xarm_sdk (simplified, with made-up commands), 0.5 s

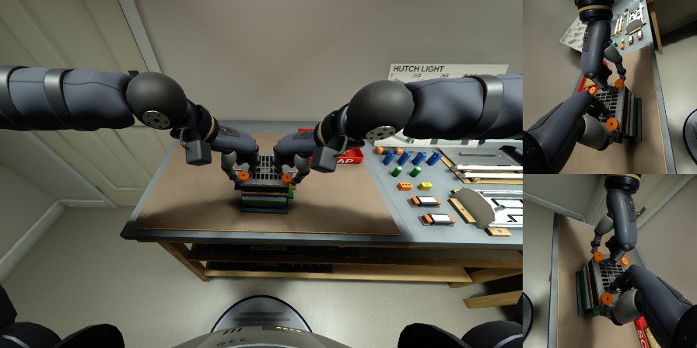R 399 -62 158, 1 0 -100, 64 77 1, 10, tips 15 29 124, 16 63 125, 7 46 62, -10 42 56, -22 41 51. L 403 42 160, 0 0 -100, -50 87 0, 10, tips 16 -30 124, 16 -64 125, 7 -45 62, -10 -43 56, -22 -42 51. Base. Head 0 48. Camera 129 0 467, 67 0 -74, 0 -100 0
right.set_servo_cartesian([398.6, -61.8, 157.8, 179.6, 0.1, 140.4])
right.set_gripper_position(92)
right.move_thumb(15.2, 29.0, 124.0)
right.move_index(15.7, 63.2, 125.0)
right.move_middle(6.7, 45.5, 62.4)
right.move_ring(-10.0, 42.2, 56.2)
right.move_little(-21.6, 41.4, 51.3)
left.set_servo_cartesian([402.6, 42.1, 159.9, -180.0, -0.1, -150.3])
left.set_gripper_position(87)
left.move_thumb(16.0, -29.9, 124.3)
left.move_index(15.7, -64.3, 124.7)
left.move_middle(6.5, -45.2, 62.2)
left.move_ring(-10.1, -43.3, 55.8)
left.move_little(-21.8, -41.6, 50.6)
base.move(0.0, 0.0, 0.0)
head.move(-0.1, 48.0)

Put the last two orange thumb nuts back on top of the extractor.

right.set_servo_cartesian([399.2, -61.6, 157.9, 179.6, 0.0, 140.4])
right.set_gripper_position(0)
right.move_thumb(16.0, 39.1, 121.7)
right.move_index(17.1, 53.5, 122.4)
right.move_middle(6.7, 45.2, 62.8)
right.move_ring(-10.1, 42.4, 55.9)
right.move_little(-21.2, 41.1, 51.9)
left.set_servo_cartesian([401.4, 41.4, 158.5, -180.1, -0.2, -150.3])
left.set_gripper_position(0)
left.move_thumb(17.1, -40.1, 121.9)
left.move_index(17.1, -55.5, 122.5)
left.move_middle(6.6, -44.4, 62.7)
left.move_ring(-10.4, -42.7, 56.1)
left.move_little(-21.2, -41.2, 51.5)
